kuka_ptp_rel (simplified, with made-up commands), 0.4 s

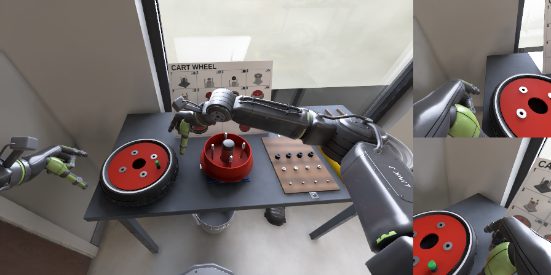R joints 80 25 -81 97 67 -52 61, 504 71 118, -19 43 -88, 92 39 0, 71, tips 15 -12 123, 15 104 124, 6 44 74, -10 40 66, -21 39 60. L joints 86 98 -92 133 -119 47 -102, 404 328 120, 18 -43 -89, -93 -38 0, 71, tips 15 12 123, 16 -105 124, 6 -44 74, -10 -40 66, -21 -39 59. Torso joints 352. Base. Head -4 45. Camera 103 -4 523, 71 -5 -71, -7 -100 0

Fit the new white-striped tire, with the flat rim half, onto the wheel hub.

R: PTP_REL {A1 -4.55, A2 -0.50, A3 -1.63, A4 -1.25, A5 -4.95, A6 3.15, A7 0.73}
R: GRIP(71.2)
L: PTP_REL {A1 -4.78, A2 -1.36, A3 -5.23, A4 -0.81, A5 -11.32, A6 -6.10, A7 6.99}
L: GRIP(71.7)
